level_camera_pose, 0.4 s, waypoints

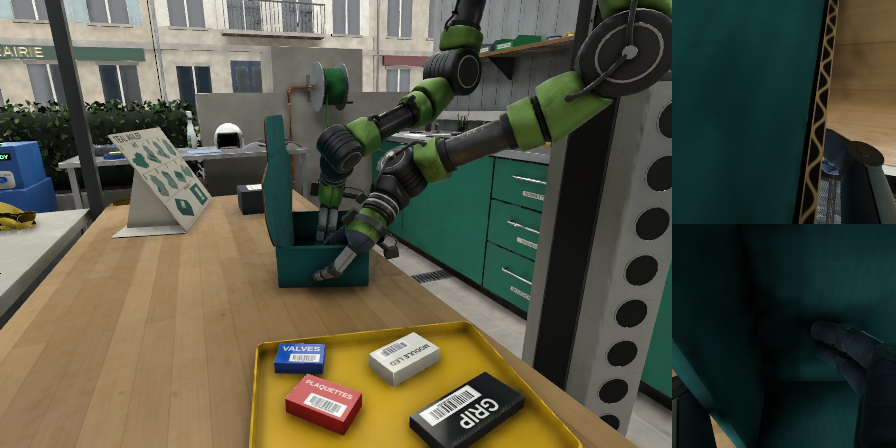R -37 296 857, -18 98 3, 5 4 -100, 59, tips 0 -42 145, 12 31 143, -12 36 146. L -35 284 639, -69 71 9, 1 14 -99, 6, tips 0 13 143, 12 -10 143, -12 -10 145. Base. Camera 316, -1 29 96, 100 2 0
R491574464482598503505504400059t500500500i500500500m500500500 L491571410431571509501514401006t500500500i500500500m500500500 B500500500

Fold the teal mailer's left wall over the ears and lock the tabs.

R491576465482598505505506400059t500504500i500508504 L491571410430571507501510401000t500482492i500501499m500514494
